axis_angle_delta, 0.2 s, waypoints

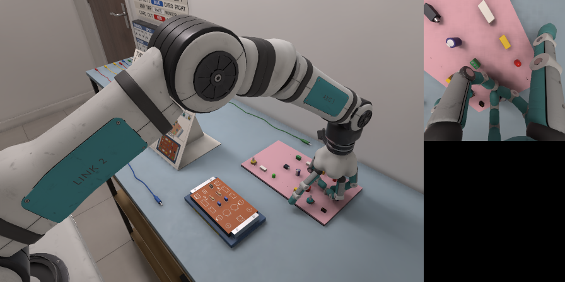R 727 -101 822, 0 0 -100, -1 -100 0, 11, tips 0 -13 133, 105 -34 136, 8 11 133, -8 11 133, -107 -35 134. Base. Camera 195 -317 1403, 47 64 -61, 77 -63 -7

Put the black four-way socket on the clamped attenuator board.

position: 0.0 0.0 -0.1; rotation: 0.29 -0.94 -0.19 0.1; gripper: 0.9; thumb: 0.0 0.1 -0.1; index: 0.2 -0.1 -0.2; middle: -0.1 -0.1 -0.1; ring: 0.1 -0.1 -0.1; little: 0.0 0.0 0.0
base: -0.1 0.1 0.0
